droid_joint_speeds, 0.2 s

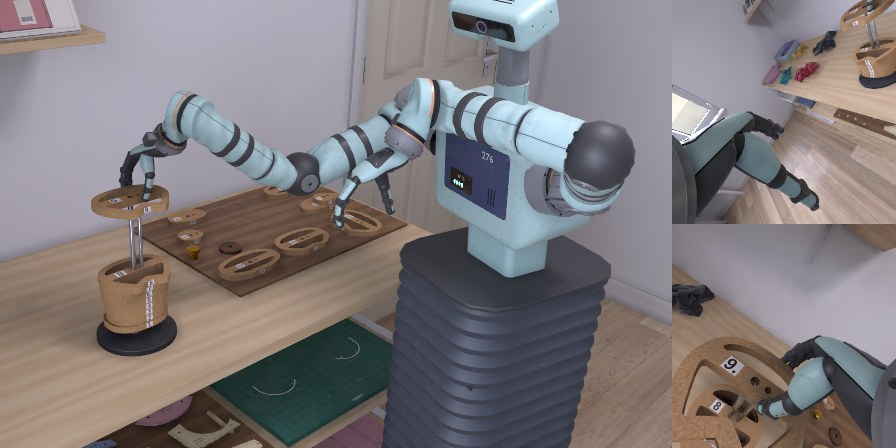R joints 70 14 11 65 19 -129 115, 673 -310 1066, 26 7 -96, 27 -96 0, 54, tips 14 5 105, 17 73 106, 3 71 105. L joints 117 69 -79 127 113 -99 116, 431 119 1155, 0 0 -100, -100 0 0, 81, tips 13 10 103, 18 -89 104, 3 -90 105. Torso joints 258. Base. Camera 1075 1058 1668, -48 -77 -42, -86 51 6

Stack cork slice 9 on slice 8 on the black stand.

[-0.05, 0.00, -0.03, -0.01, -0.02, 0.07, 0.00, 0.52, 0.000, 0.000, 0.000, 0.000, 0.000, 0.000, 0.000, 0.000, 0.000, 0.00, 0.00, 0.00, 0.00, 0.00, 0.00, 0.00, 0.00, 0.000, 0.000, 0.000, 0.000, 0.000, 0.000, 0.000, 0.000, 0.000, 0.000, 0.000, 0.000, 0.00]
